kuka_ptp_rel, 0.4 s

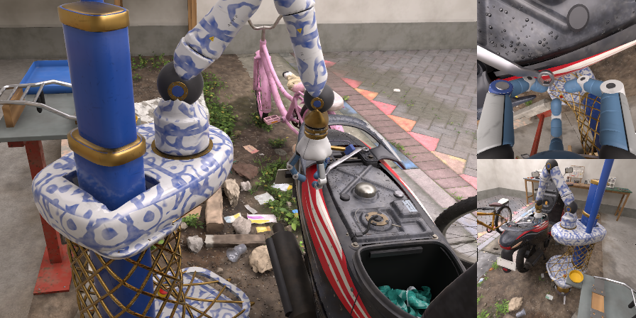R joints 51 30 -2 131 14 17 119, 285 -266 28, 7 1 -100, -100 6 -6, 29, tips 0 -23 133, 19 11 133, -20 11 133. Torso joints 481. Base. Camera -696 -799 705, 68 55 -49, 64 -77 3

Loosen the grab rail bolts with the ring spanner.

PTP_REL {A1 0.60, A2 -0.01, A3 -0.10, A4 -0.91, A5 -0.38, A6 1.00, A7 -0.90}
GRIP(29.6)
